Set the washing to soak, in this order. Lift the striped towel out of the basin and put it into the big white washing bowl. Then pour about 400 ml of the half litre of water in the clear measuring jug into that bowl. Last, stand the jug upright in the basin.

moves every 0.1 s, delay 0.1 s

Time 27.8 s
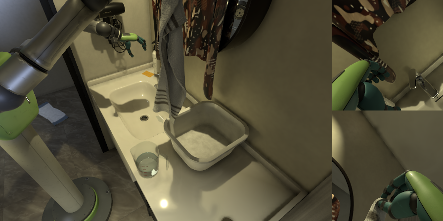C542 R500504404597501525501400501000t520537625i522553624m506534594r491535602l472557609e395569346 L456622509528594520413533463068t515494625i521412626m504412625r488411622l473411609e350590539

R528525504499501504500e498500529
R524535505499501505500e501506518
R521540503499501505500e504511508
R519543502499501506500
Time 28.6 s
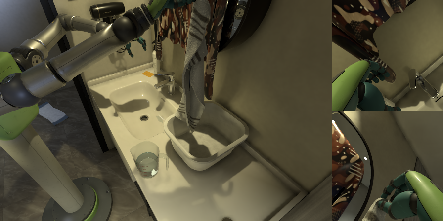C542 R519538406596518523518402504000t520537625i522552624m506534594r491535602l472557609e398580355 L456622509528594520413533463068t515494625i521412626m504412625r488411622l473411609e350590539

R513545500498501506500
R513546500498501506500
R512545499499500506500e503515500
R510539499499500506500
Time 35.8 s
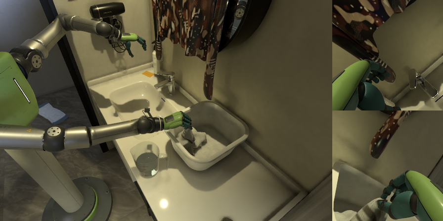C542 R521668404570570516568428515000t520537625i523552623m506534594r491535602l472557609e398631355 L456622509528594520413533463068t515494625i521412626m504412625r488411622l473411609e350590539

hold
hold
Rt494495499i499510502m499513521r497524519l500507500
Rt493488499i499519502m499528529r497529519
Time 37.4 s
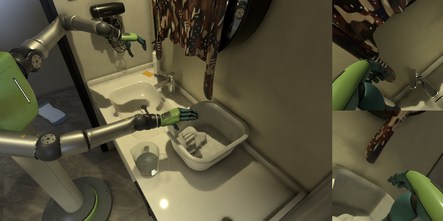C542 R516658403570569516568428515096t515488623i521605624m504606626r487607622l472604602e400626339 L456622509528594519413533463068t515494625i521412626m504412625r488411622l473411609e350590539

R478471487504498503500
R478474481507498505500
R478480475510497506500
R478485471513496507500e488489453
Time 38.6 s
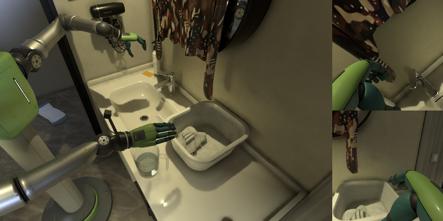C542 R486642368541566563588453492096t515488623i521605625m504607626r487607622l472604602e380613285 L456622509528594519413533463068t515494625i521412626m504412625r488411622l473411609e350590539

R483516467515495509500
R484520467515496510500
R484523467515496510500
R484523468515496509500
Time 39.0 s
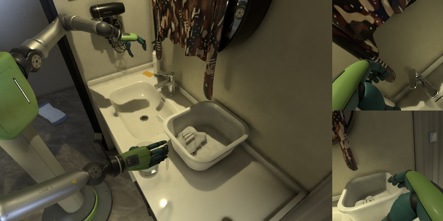C542 R477651352526552581595470488096t515488623i521605625m504607626r487607622l472604602e371612277 L456622509528594519413533463068t515494625i521412626m504412625r488411622l473411609e350590539

R486525471515496509500
R488528475514496508500
R490534480513496508500
R492539487513496508500
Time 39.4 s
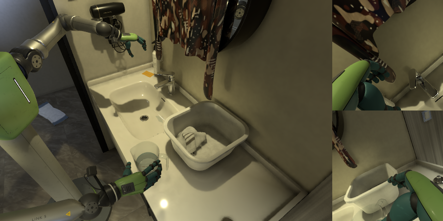C542 R472662343517539591598483489096t515488623i521605625m504607626r487607622l472604602e369615275 L456622509528594520413533463068t515494625i521412626m504412625r488411622l473411609e350590539

R495545493513496508500
R497546497512497507500
R498542499510498506500
R499534499508498505500
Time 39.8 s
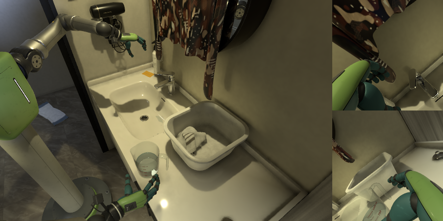C542 R470682341509522597600496492096t515488623i521605625m504607626r487607622l472604602e373627281 L456622509528594520413533463068t515494625i521412626m504412625r488411622l473411609e350590539

R499523500505498504500
R499515500503499503500
R500506500
hold
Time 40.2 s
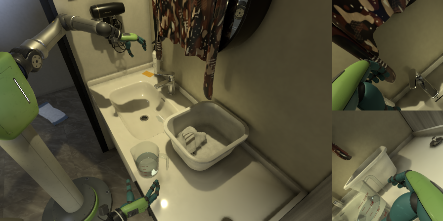C542 R469687341506518598600500494096t515488623i521605625m504607626r487607622l472604602e375632286 L456622509528594520413533463068t515494625i521412626m504412625r488411622l473411609e350590539

hold
hold
R500500500t500499500i500503499
Rt500494497i500509496m500504497r500502499
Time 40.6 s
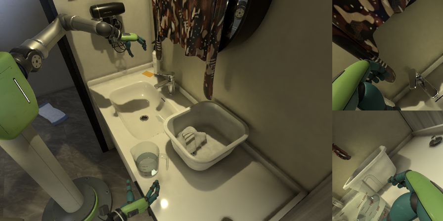C542 R469687341506518598600500493096t515487623i521606624m504607626r487607622l472604602e375632286 L456622509528594520413533463068t515494625i521412626m504412625r488411622l473411609e350590539

Rt500485493i500517491m500511493r500509495l499504498
Rt502481487i500518488m500517488r500513492l499510493
Rt500483487i500517486m500518487r500519486l498517485
Ri500511490m500513490l499513488
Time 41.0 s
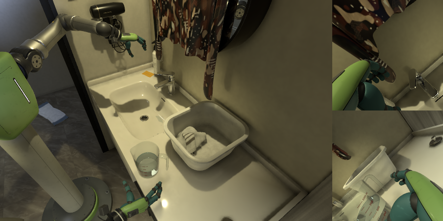C542 R469687341506518598600500493096t516468611i521624613m504624614r487621613l471615594e375632286 L456622509528594520413533463068t515494625i521412626m504412625r488411622l473411609e350590539

Rt496496496i500506494r500510492
Rt498499499l499504495
Rt499500499l499504495
R500501503t502504504i500495504m500495504r500495504l501499501
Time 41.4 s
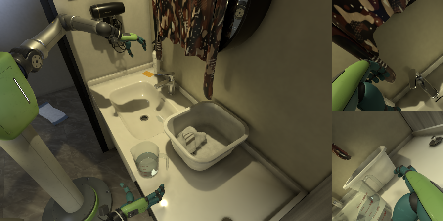C542 R469687341507518598600500493096t513464607i521630607m504630609r487631605l470623586e375632286 L456622509528594520413533463068t515494625i521412626m504412625r488411622l473411609e350590539

R500503508
R501505517500499500500t501502501i500498501m500499500
R502507525500497500500t500509505i500495503m500497501
R502508531t500501501i500499500m500500501
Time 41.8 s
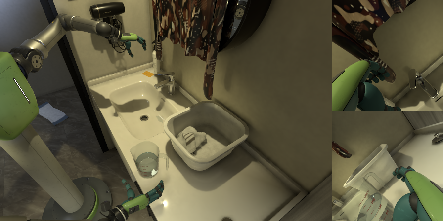C542 R470689348504518598600500496096t515469611i521625611m504626611r487626609l471620589e377634289 L456622509528594520413533463068t515494625i521412626m504412625r488411622l473411609e350590539

R501507531500499500500t500504503i500496503m500498502
R500505529500499500500t500509505i500493504m500496502
R501502528t500498499i500501500m500499501
R501501526m500501500
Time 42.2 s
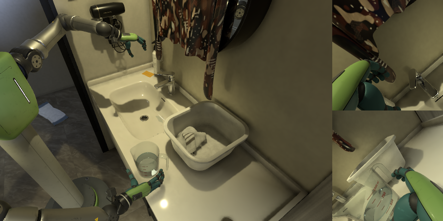C542 R470691361503518598600500497096t515476616i521620614m504623614r487626609l471620589e379637293 L456622509528594520413533463068t515494625i521412626m504412625r488411622l473411609e350590539

R500501521t500493496
R500501515
R501500509
R500500505
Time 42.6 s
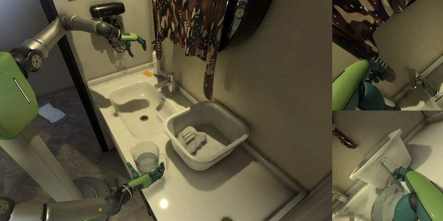C542 R470692368503518598600500497096t515469612i521624612m504625613r487626609l471620589e380639296 L456622509528594520413533463068t515494625i521412626m504412625r488411622l473411609e350590539

hold
R500500500
hold
hold
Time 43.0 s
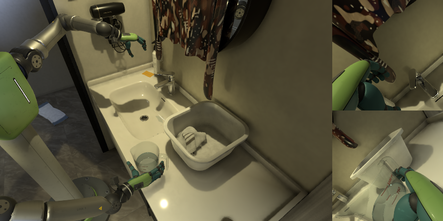C542 R470692369503518598600500497096t515469612i521624612m504625613r487626609l471620589e380639296 L456622509528594520413533463068t515494625i521412626m504412625r488411622l473411609e350590539

Rt500506503i500494504m500494504r500494504l501494506
Rt500510507i500489508m500489508r500489508l501489510
Rt500511507i500488508m500488508r500488508l501488509
Ri500488507m500488507r500489507l500489508
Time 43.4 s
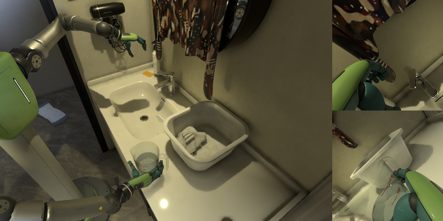C542 R470692369503518598600500497096t515478618i521615619m504615620r487616616l472609599e380639296 L456622509528594520413533463068t515494625i521412626m504412625r488411622l473411609e350590539

Rt500504502i500497502m500488505r500489505l500491506
Rt500503502i500502499m500488503r500489503l500492505
Rt500505503i500504497m500502499r500490502l500493504
Rt500506503i500501499m500502500r500496501l500499500
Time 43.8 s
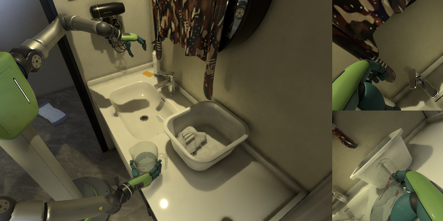C542 R470692368503518598600500497096t515482621i521614619m504608624r487604621l472598606e380639296 L456622509528594520413533463068t515494625i521412626m504412625r488411622l473411609e350590539

Rt500515504i500490504m500498501r500502500l500504498
Rt501530505i500482507m500491502r500500501
Rt501540503i499479506m500487502r500496501
Rm500487501r500491502
